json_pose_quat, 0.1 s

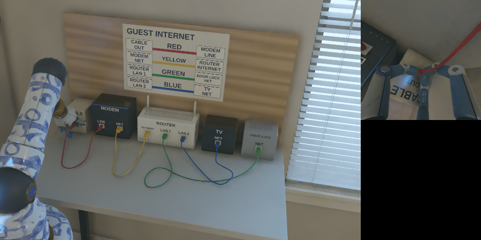R 729 143 44, 68 -2 -73, 1 100 -2, 8, tips 0 -14 132, 11 6 130, 0 9 130. Base. Camera -616 -497 848, 87 12 -47, 16 -99 4
{"arm": {"position": [0.729, 0.143, 0.044], "rotation": [0.365, 0.000, 0.931, -0.011], "gripper": 0.008, "thumb": [0.000, -0.014, 0.132], "index": [0.011, 0.006, 0.130], "middle": [0.000, 0.009, 0.130]}, "base": [0.000, 0.000, 0.000]}

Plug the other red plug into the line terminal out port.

{"arm": {"position": [0.731, 0.142, 0.043], "rotation": [0.367, -0.003, 0.930, -0.011], "gripper": 0.000, "thumb": [0.000, 0.005, 0.119], "index": [-0.009, -0.006, 0.113], "middle": [0.010, -0.006, 0.114]}}
